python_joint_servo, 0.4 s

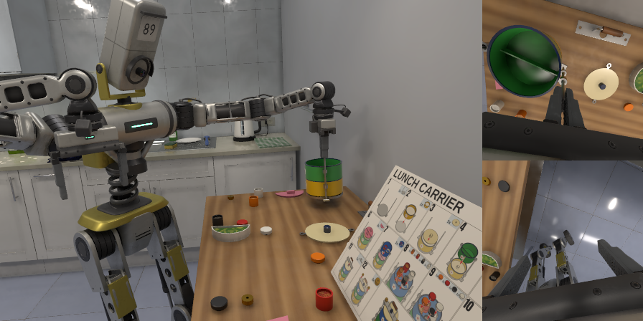R joints 145 71 -123 127 -65 96 -110, 310 -279 277, 0 0 -100, -29 -96 0, 110. L joints 87 58 -73 71 84 -102 52, 507 426 212, 2 -1 -100, 64 -76 2, 6. Torso joints 455. Base. Camera 976 -631 481, -60 77 -24, 80 60 -6
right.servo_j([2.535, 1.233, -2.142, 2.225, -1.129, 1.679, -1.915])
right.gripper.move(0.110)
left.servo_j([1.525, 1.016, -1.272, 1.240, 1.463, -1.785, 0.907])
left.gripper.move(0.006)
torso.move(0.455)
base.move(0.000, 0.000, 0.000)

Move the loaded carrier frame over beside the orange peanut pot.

right.servo_j([2.537, 1.237, -2.143, 2.228, -1.130, 1.681, -1.916])
left.servo_j([1.488, 1.028, -1.243, 1.672, 1.545, -1.830, 1.335])
left.gripper.move(0.000)
